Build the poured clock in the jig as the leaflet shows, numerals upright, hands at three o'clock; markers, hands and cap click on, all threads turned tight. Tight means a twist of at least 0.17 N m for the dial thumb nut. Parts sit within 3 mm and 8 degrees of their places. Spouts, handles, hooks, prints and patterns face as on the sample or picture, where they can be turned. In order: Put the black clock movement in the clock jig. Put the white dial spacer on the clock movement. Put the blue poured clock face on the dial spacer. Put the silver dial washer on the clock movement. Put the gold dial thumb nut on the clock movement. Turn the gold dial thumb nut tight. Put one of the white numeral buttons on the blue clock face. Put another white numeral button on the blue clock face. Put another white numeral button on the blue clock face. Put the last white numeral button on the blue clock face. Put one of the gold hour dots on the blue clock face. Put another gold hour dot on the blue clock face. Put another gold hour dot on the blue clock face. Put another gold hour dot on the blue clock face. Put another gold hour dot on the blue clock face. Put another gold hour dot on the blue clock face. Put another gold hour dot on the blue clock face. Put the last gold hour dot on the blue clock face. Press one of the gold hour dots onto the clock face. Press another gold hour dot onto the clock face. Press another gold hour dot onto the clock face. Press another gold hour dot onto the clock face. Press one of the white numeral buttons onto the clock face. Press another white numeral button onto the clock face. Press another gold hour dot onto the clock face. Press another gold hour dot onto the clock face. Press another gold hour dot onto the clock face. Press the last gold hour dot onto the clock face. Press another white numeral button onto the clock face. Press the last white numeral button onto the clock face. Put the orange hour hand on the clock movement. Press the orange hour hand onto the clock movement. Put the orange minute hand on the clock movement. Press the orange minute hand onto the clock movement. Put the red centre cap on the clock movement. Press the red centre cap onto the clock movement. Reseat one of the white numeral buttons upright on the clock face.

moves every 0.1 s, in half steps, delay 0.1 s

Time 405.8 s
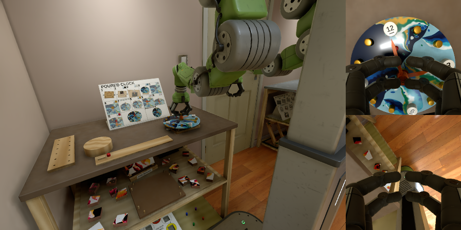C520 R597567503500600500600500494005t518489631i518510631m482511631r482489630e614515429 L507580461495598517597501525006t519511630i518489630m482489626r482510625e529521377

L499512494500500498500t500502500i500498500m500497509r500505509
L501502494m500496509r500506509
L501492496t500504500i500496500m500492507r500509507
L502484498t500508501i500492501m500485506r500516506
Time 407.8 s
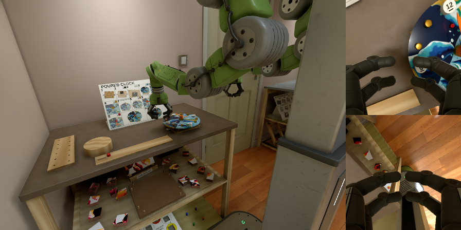C520 R597567503500600500600500494005t518489631i518510631m482511631r482489630e614515429 L477577446499598521600499506024t519520630i518480630m482480631r482520631e525521372

L410506439514512502500
L412506436518510501500
L414504436520510501500
L419504429524508500500
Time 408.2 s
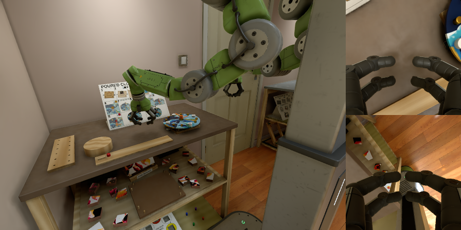C520 R597567503500600500600500494005t518489631i518510631m482511631r482489630e614515429 L458578433502594533600499497024t519520630i518480630m482480631r482520631e521523369

L424502422530506500500
L433504415538506498500
L438504408542506500500
L447504403548504497500
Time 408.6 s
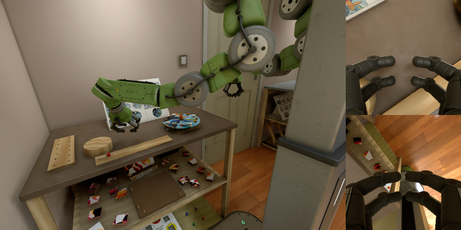C520 R597567503500600500600500494005t518489631i518510631m482511631r482489630e614515429 L442579416505583556600499492024t519520630i518480630m482480631r482520631e515524365

L453504400550502497500
L459504401550500497500
L465506412546500495500
L477512441532500497500
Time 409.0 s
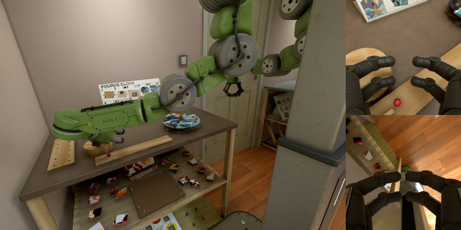C520 R596567503500600500600500494005t518489631i518510631m482511631r482489630e614515429 L432579396508556582600500490024t519520630i518480630m482480631r482520631e503524357

L490514471514500500500
L501510492
L504502499
hold
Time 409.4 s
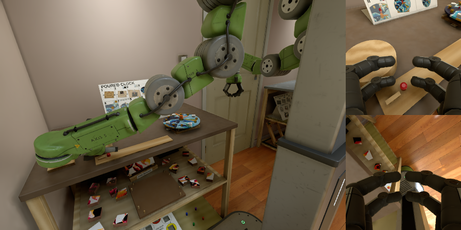C520 R596567503500600500600500494005t518489631i518510631m482511631r482489630e614515429 L429582390509547588599500490024t519520630i518480630m482480631r482520631e494524351

L502498500500500500500
hold
hold
L502510500
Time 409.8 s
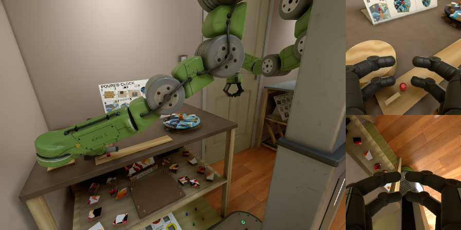C520 R596567503500600500600500494005t518489631i518510631m482511631r482489630e614515429 L429582390509547588599500490024t519520630i518480630m482480631r482520631e494524351

L504522499
L504524499
L502522500
L502520500
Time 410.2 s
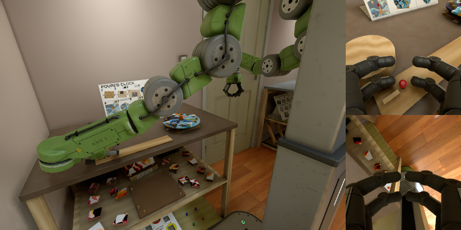C520 R596567503500600500600500494005t518489631i518510631m482511631r482489630e614515429 L430586390509547588599500490024t519520630i518480630m482480631r482520631e493525351

L502518500
Re500498500 L502510500e504512501
hold
hold
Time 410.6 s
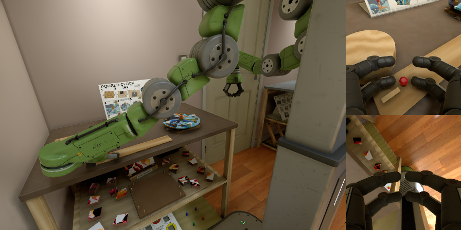C520 R597568503500600500600500494005t518489631i518510631m482511631r482489630e614515429 L429589390509547588599500490024t519520630i518480630m482480631r482520631e492526351

Lt500498500i500503500m500503500r500497500
Lt500496500i500505500m500505500r500495500
Lm500505500
Lt500496500i500505500m500505500r500495500
Li500504500m500505500r500495500
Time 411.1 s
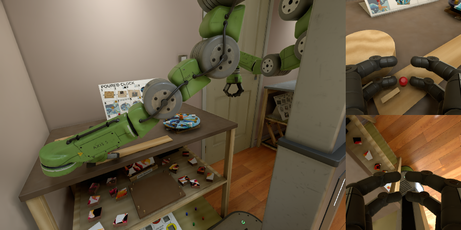C520 R597567503500600500600500494005t518489631i518510631m482511631r482489630e614515429 L430589390509547588599500490017t519517630i518484630m482483631r482517631e492526351

Lt500497500
Lt500497500
Lt500498498i500506497m500507496r500493496
Lt500493495i500514492m500515491r500485491
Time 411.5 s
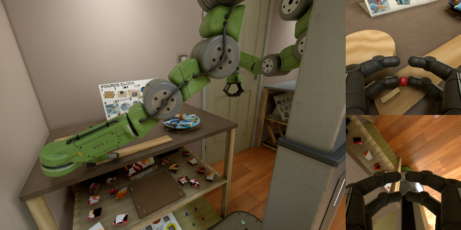C520 R597567503500600500600500494005t518489631i518510631m482511631r482489630e614515429 L430589390509547588599500490010t519514630i518488630m482486631r482514631e492526351

Lt500491493i500518488m500519487r500481487
L502498500t500493496i500511493m500516490r500483490
L502488498t500503504i500491505m500499502r500499501
L502476498r500499502
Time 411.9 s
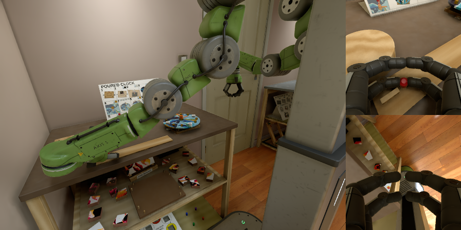C520 R596567503500600500600500494005t518489631i518510631m482511631r482489630e614515429 L430589391509547588599500490000t519509626i518497625m482489629r482513629e492527351

L502470498
L504470499
L504480499m500501500r500497499
L502492500
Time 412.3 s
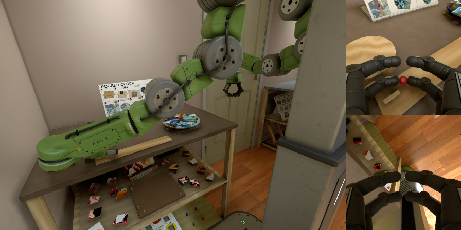C520 R596567503500600500600500494005t518489631i518510631m482511631r482489630e614515429 L430584390509547588599500490008t519512630i518488630m482486631r482514632e494525351

Lr500497499
Lm500502499r500497499
hold
Lm500503498r500496498
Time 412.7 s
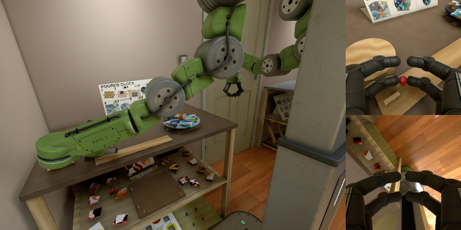C520 R596567503500600500600500494005t518489631i518510631m482511631r482489630e614515429 L429583390509547588599500490008t519512631i518488630m482486632r482513632e494525351

L504496499
L504486499
L504472501m500504498r500496498
L504452501
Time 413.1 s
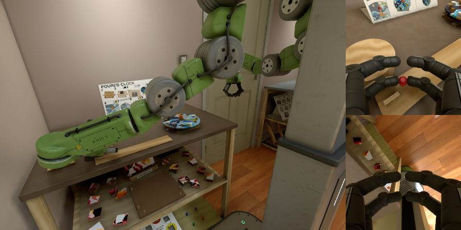C520 R596567503500600500600500494005t518489631i518510631m482511631r482489630e614515429 L430583390509547588599500490008t519512631i518488630m482486631r482513631e494525351

L507438503
L525440517500506500500
L544450536500512500500m500505498r500496497
L563470553502520500500
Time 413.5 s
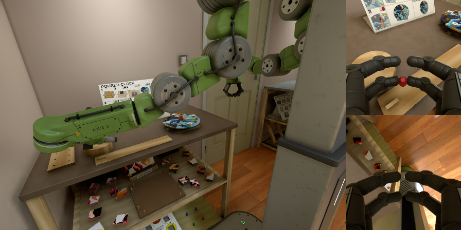C520 R596567503500600500600500494005t518489631i518510631m482511631r482489630e614515429 L432571392510548587599500489008t519512631i518488630m482486631r482513631e499522353

L574490562502524500500
Re500498500 L578500565502524500500r500495498e538510525
L578500565502526500500e538510523
L578498565502526500500m500505497e534504521
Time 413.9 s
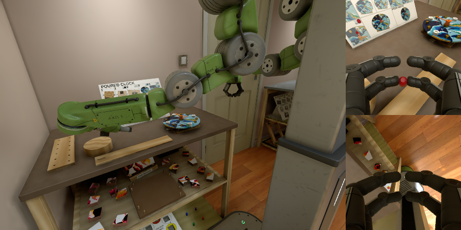C520 R596567503500600500600500494005t518489631i518510631m482511631r482489630e614515429 L447567405523548585596500474008t519512631i518488630m482487631r482513631e508523358

L580500565502526498500m500506497e533504517
Re500510502 L580500565502524498500e516502510
L578500565500524500500e528504514
L579500567500524500500
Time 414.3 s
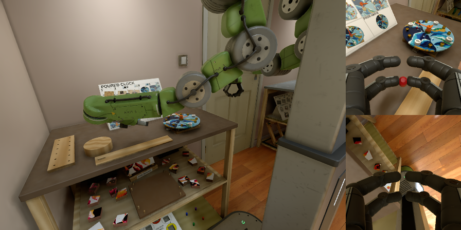C520 R596567503500600500600500494005t518489631i518510631m482511631r482489630e614515429 L462567417537547580591500458008t519512631i518488630m482487631r482513631e515523362

L579500567502524500500r500494497
L578498565502524500500
L578498565502526500500
L578500565502526500500
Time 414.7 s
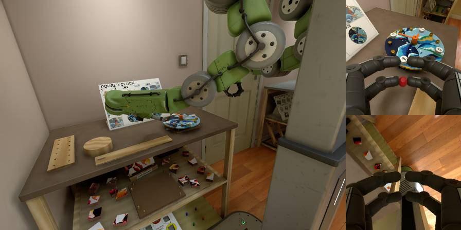C520 R597567503500600500600500494005t518489631i518510631m482511631r482489630e614516429 L481567434552548571580500441008t519512631i518488630m482487631r482513631e520524365

L578500565502524498500m500506497
L578500565500524498500
L578500565500524500500m500507497
L572502560502522500500r500493497
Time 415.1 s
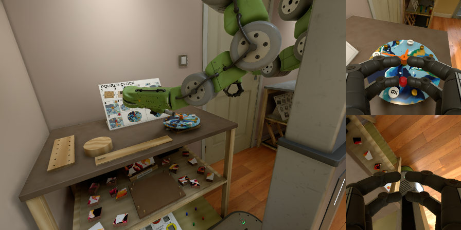C520 R597567503500600500600500494005t518489631i518510631m482511631r482489630e614516429 L499567448565547559568500426008t519512631i518488630m482487631r482513631e521525368

L560508552502518500500
L537516533500512500500
L516520514
L504514501
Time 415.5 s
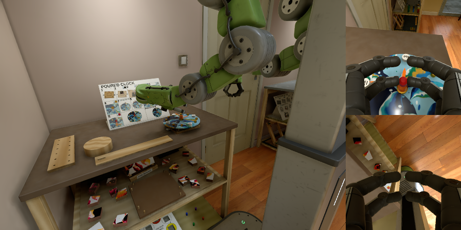C520 R597568503500600500600500494005t518489631i518510631m482511631r482489630e614516429 L512569459573547550557500418008t519512631i518488630m482487631r482513631e520525374

hold
Lr500493496
hold
hold
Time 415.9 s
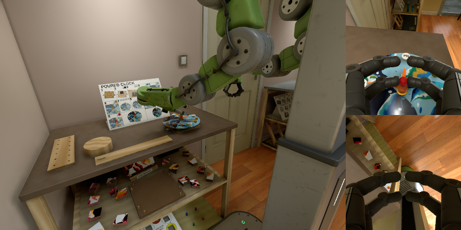C520 R597567503500600500600500494005t518489631i518510631m482511631r482489630e614516429 L512571459573547550557500418008t519512631i518488630m482487631r482513631e520526374

L498504500
L498508500502500500500
L500508498
L500508498m500507497r500492496
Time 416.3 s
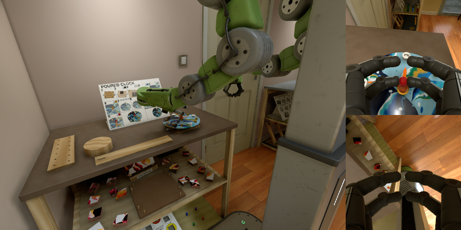C520 R597568503500600500600500494005t518489631i518510631m482511631r482489630e614516429 L512572459573547550557500418008t519512631i518488630m482487631r482513630e519526374

L500508498
L500508498
L502508498r500492497
Lm500508497
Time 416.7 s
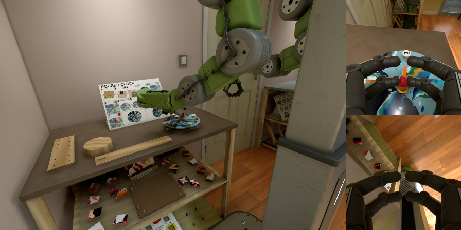C520 R597567503500600500600500494005t518489631i518510631m482511631r482489630e614516429 L512574459573547550557500418008t519512631i518488630m482487631r482513630e519527375

hold
hold
Lt500506500i500494500m500501498r500498497
Lm500500498r500499497
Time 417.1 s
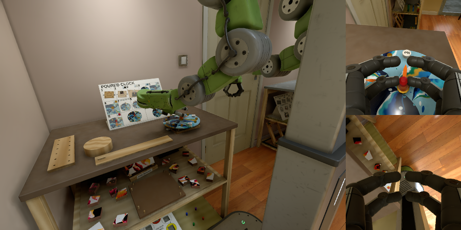C520 R597567503500600500600500494005t518489631i518510631m482511631r482489630e614516429 L512574459573547550557500418008t519512631i518488630m482488631r482513631e519527375

Lm500499498r500500497
Lm500498498r500500498
Lm500498499r500501499
Lm500498500r500501500
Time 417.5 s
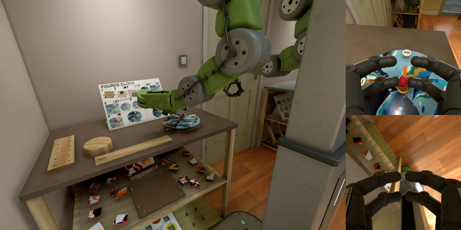C520 R597568503500600500600500494005t518489631i518510631m482511631r482489630e614516429 L512575459573547550557500418020t519518631i518482630m482486629r482514628e519527375

L500494498498502502500m500497502r500502501
L502484498495502507500
L504482499489506518500r500503502
L506490501480510531500
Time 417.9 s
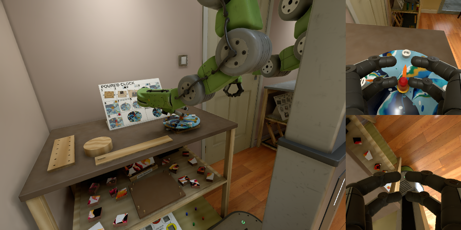C520 R597567503500600500600500494005t518489631i518510631m482511631r482489630e614516429 L512573459572549549556500417020t519518631i518482630m482483630r482516629e519526375

L506496501476514540500
L508498501476514542500
L506498501476514544500
L506500499479514546500
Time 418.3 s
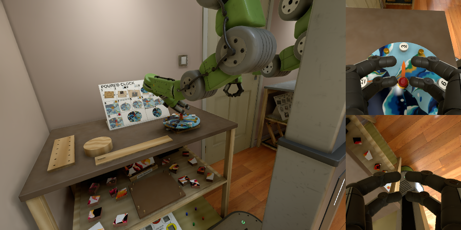C520 R597567503500600500600500494005t518489631i518510631m482511631r482489630e614516429 L513573459559574533548500412020t519518631i518482630m482482630r482518630e521523377

L506500497479514546500
L506500497480512545500
L504500497484512541500
L502500498487510532500
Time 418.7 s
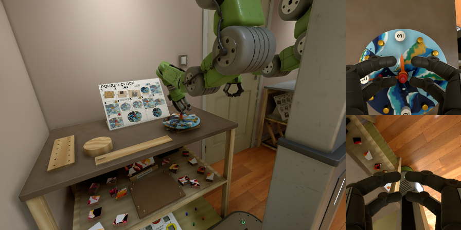C520 R597567503500600500600500494005t518489631i518510631m482511631r482489630e614516429 L513574459532594514539500408020t519518631i518482630m482482630r482518630e525521380

L502498498491506522500t500494500i500505500m500505500r500495500
hold
hold
L500500498500500500500t500497500i500505500m500505500r500495500
